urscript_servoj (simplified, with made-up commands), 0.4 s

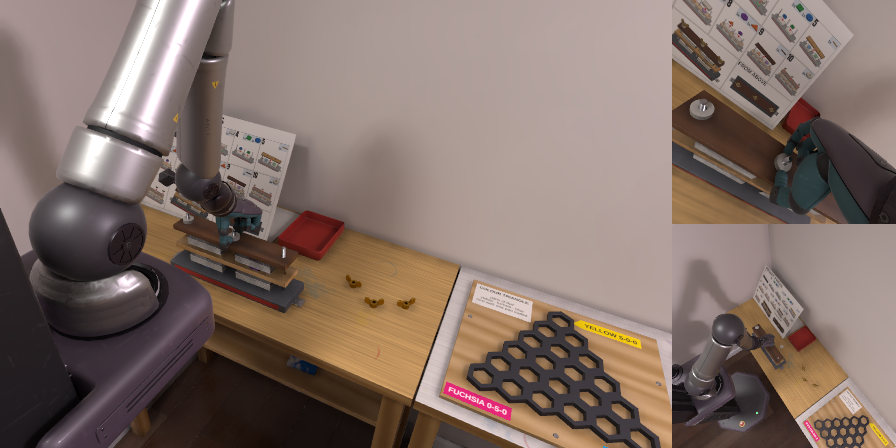R joints 1 40 16 133 28 -34 -21, 434 83 114, 0 0 -100, 100 0 0, 13, tips 16 26 107, 18 63 108, 6 45 62, -10 43 56, -22 42 51. Torso joints 800. Base. Camera -204 -398 700, 77 30 -56, 41 -91 8
servoj([0.0101, 0.7044, 0.2797, 2.3271, 0.4961, -0.5915, -0.3648])
rq_move(220)
set_thumb([0.016, 0.026, 0.107])
set_index([0.018, 0.063, 0.108])
set_middle([0.006, 0.045, 0.062])
set_ring([-0.010, 0.043, 0.056])
set_little([-0.022, 0.042, 0.051])
set_torso([0.800])
set_base([0.000, 0.000, 0.0000])

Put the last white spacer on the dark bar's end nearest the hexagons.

servoj([0.2378, 0.6606, 0.3681, 2.2925, 0.1095, -0.4127, -0.4127])
rq_move(194)
set_thumb([0.017, 0.021, 0.107])
set_index([0.016, 0.074, 0.107])
set_middle([0.006, 0.044, 0.072])
set_ring([-0.009, 0.038, 0.062])
set_little([-0.021, 0.039, 0.058])
